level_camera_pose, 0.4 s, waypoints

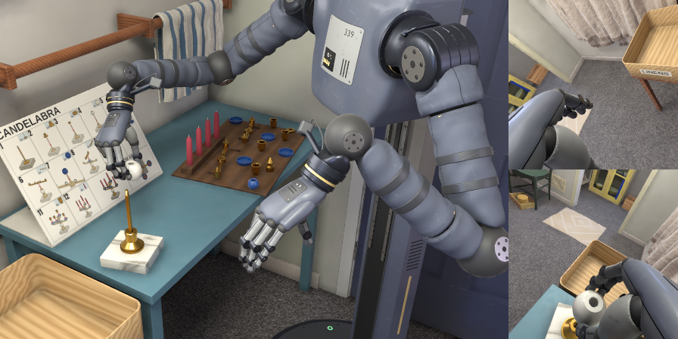R -268 641 1119, 28 95 -11, -37 0 -93, 39, tips 15 19 124, 24 73 125, 6 73 125, -10 42 56, -22 42 51. L 54 571 741, 0 100 0, 92 0 40, 96, tips 15 12 123, 21 -106 124, 4 -106 125, -13 -107 122, -28 -104 102. Base. Camera 882, 1 49 87, 100 -3 0
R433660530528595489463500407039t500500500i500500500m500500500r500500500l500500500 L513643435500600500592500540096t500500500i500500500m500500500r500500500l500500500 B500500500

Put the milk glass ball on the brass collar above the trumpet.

R429659525526596487456500410024t501517497i499491498m500491498 L514643435
